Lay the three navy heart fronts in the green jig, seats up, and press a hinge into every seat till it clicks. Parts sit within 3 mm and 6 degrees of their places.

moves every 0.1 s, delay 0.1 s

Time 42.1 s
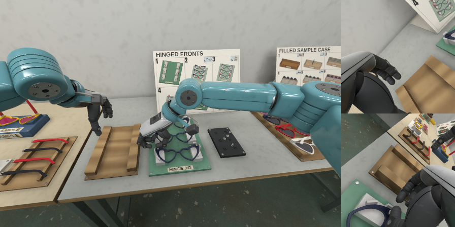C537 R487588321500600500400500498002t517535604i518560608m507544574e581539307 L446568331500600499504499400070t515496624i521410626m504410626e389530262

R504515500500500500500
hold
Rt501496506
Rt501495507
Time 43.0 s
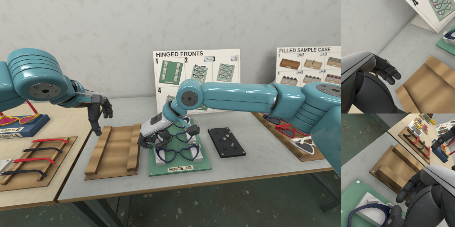C537 R487587321500600500400500498004t518533608i518560608m507544574e580538307 L446569330500600499504499400070t515496624i521410626m504410626e389530262

R507493502500498500500e505495498
R515489504500494500500t500498501e512495496
R531489508500490500500t500502497e522500493
R546494512500488500500t500505496e531506489
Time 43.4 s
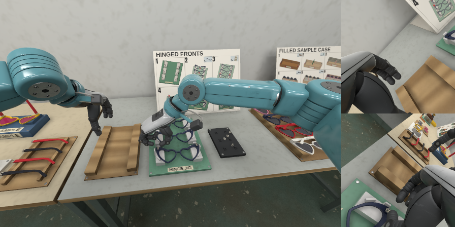C537 R491584322500600500400500492008t518529611i518560608m507544574e585537305 L446568331500600499504499400070t515496624i521410626m504410626e389531262

R554498514500487500500t500504496e533508487
R556500514500486500500e529508487
R556501514499486500500e526507487
R556500514499486500500e521504488
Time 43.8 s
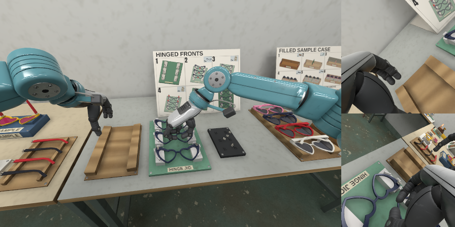C537 R514583327500600500404500473004t518533607i518560608m507544574e598540300 L446568331500600499504499400070t515496624i521410626m504410626e389530262

R556500514500486499500e518503489
R555501514500486499500e514502491
R555505514500486499500e510502494
R552509513500486499500e507503495
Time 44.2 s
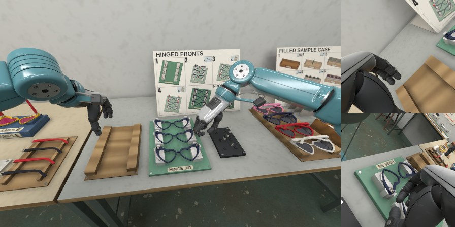C537 R534583332499600500410499456004t518533607i518560608m507544574e604541296 L446568330500600499504499400070t515496624i521410626m504410626e389530262

R538515509500486499500e500505500
R522518506500486499500
R509513503500491499500
R503505501
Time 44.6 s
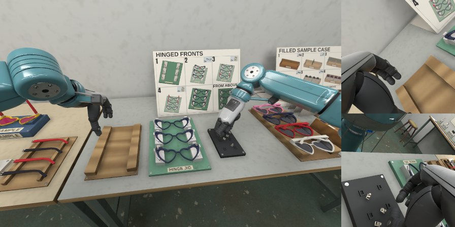C537 R551589337499600500422499437004t518533607i518560608m507544574e604544295 L446569331500600499504499400070t515496624i521410626m504410626e389531262

hold
hold
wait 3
R500500501
hold
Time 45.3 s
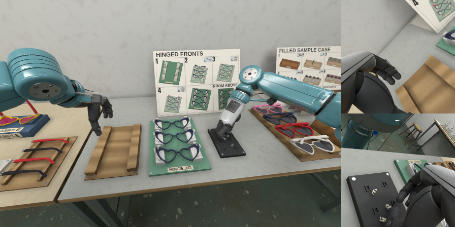C537 R551589337500600500422500437004t518533607i518560608m507544574e604544296 L446569331500600499504499400070t515496624i521410626m504410626e389530262

hold
hold
R499504497500499500500
R499507494
R499508495500499500500
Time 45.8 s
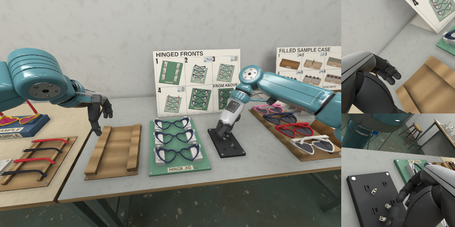C537 R551591336500600500423500436004t518533607i518560608m507544574e605545295 L446569331500600499504499400070t515496624i521410626m504410626e389530262

R500507498
R500505500
R500504501t500501500i500497500
Rt500503500i501495500
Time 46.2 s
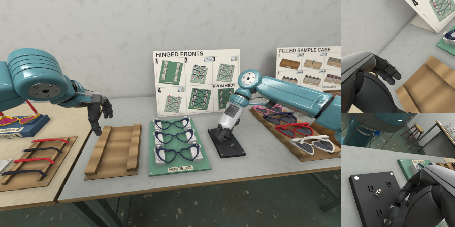C537 R551593335500600500423500436003t518533607i518560608m507544574e605546295 L446569331500600499504499400070t515496624i521410626m504410626e389530262

R500502500t500503500i501495500
Rt500503500i501495500
Rt500503500i500495500
hold
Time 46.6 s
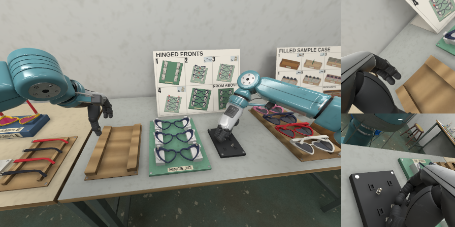C537 R551593335500600500423500436000t518537607i519554608m507544574e605546295 L446569331500600499504499400070t515496624i521410626m504410626e389530262

Rt500498499i500499499
Rt500500498i500497498m500500499
Rt501502498i501497498m500500497
Rt501504498i501497498
